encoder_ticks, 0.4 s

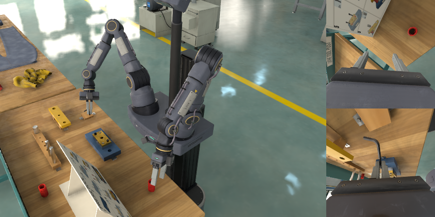R joints 100 29 57 124 -2 32 -117, 324 -343 89, 37 48 -80, -89 43 -16, 5. L joints -25 5 -45 125 -43 24 125, 398 363 181, 38 18 -91, -84 -33 -42, 70. Torso joints 577. Base. Camera 911 948 1087, -55 -60 -58, -75 66 2
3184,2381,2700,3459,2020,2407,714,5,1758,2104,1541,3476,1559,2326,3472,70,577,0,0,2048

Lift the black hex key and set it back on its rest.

3299,2460,2725,3478,1912,2326,506,0,1758,2104,1541,3476,1559,2326,3472,70,577,0,0,2048
